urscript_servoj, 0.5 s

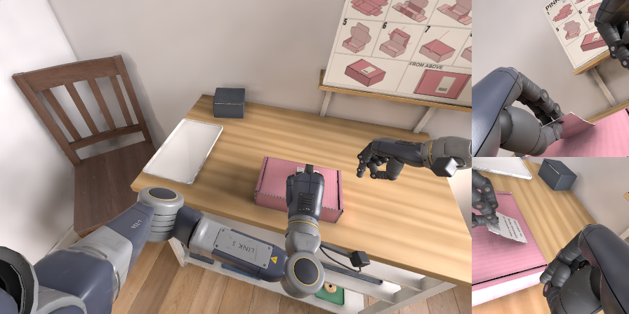R joints 60 67 -67 87 93 -71 -22, 532 -216 898, -2 27 -96, 73 66 17, 0, tips 21 44 80, 17 48 124, 6 43 75, -10 41 66, -22 39 60. L joints -1 52 -98 93 -43 -98 98, 497 -91 890, 85 -6 -53, -53 -5 -85, 0, tips 15 -39 123, 24 -49 125, 6 -51 124, -10 -43 56, -22 -42 51. Torso joints 474. Base. Head 12 46. Camera 112 15 1337, 68 14 -72, 21 -98 0
servoj([1.0507, 1.1629, -1.1718, 1.5130, 1.6234, -1.2358, -0.3865]) # right
rq_move(255) # right
set_thumb([0.021, 0.044, 0.080]) # right
set_index([0.017, 0.048, 0.124]) # right
set_middle([0.006, 0.043, 0.075]) # right
set_ring([-0.010, 0.041, 0.066]) # right
set_little([-0.022, 0.039, 0.060]) # right
servoj([-0.0140, 0.9081, -1.7104, 1.6258, -0.7561, -1.7039, 1.7124]) # left
rq_move(255) # left
set_thumb([0.015, -0.039, 0.123]) # left
set_index([0.024, -0.049, 0.125]) # left
set_middle([0.006, -0.051, 0.124]) # left
set_ring([-0.010, -0.043, 0.056]) # left
set_little([-0.022, -0.042, 0.051]) # left
set_torso([0.474])
set_base([0.000, 0.000, 0.0000])
set_head([0.2078, 0.8025])

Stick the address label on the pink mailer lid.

servoj([0.9746, 1.1436, -1.2172, 1.5356, 1.5519, -1.1546, -0.3022]) # right
set_thumb([0.022, 0.044, 0.079]) # right
set_little([-0.022, 0.039, 0.061]) # right
servoj([-0.0203, 0.8604, -1.7656, 1.5746, -0.8232, -1.7204, 1.7693]) # left
set_thumb([0.016, -0.048, 0.121]) # left
set_index([0.022, -0.045, 0.123]) # left
set_middle([0.006, -0.047, 0.122]) # left
set_ring([-0.011, -0.042, 0.056]) # left
set_little([-0.021, -0.041, 0.052]) # left
